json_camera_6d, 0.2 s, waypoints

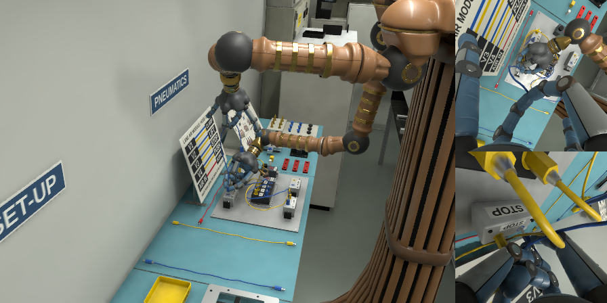R 9 154 1885, -56 78 -27, -38 -54 -76, 0, tips 0 29 136, 12 0 179, 0 -24 91, -15 0 179. L 26 -109 1722, 7 71 70, 52 -63 58, 0, tips 0 7 163, 124 0 174, 1 -7 162, -116 0 177. Base. Camera 1071, 2 -90 -44
{"right": {"position": [0.009, 0.154, 1.885], "rotation": [0.735, 0.325, -0.595, -0.376, -0.535, -0.756], "gripper": 0.000, "thumb": [0.000, 0.029, 0.136], "index": [0.012, 0.000, 0.179], "middle": [0.000, -0.024, 0.091], "ring": [-0.015, 0.000, 0.179]}, "left": {"position": [0.026, -0.109, 1.722], "rotation": [-0.850, -0.329, 0.411, 0.522, -0.625, 0.580], "gripper": 0.000, "thumb": [0.000, 0.007, 0.163], "index": [0.124, 0.000, 0.174], "middle": [0.001, -0.007, 0.162], "ring": [-0.116, 0.000, 0.177]}, "base": [0.000, 0.000, 0.000]}

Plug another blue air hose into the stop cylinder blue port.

{"right": {"position": [0.008, 0.158, 1.887], "rotation": [0.734, 0.326, -0.596, -0.376, -0.535, -0.756], "gripper": 0.000, "thumb": [0.000, 0.037, 0.119], "index": [-0.004, 0.000, 0.169], "middle": [0.000, -0.022, 0.103], "ring": [0.003, 0.000, 0.169]}, "left": {"position": [0.027, -0.106, 1.723], "rotation": [-0.850, -0.329, 0.411, 0.522, -0.626, 0.580], "gripper": 0.000, "thumb": [0.000, -0.013, 0.144], "index": [0.129, 0.000, 0.171], "middle": [0.000, 0.022, 0.133], "ring": [-0.116, 0.000, 0.177]}, "base": [0.000, 0.000, 0.000]}
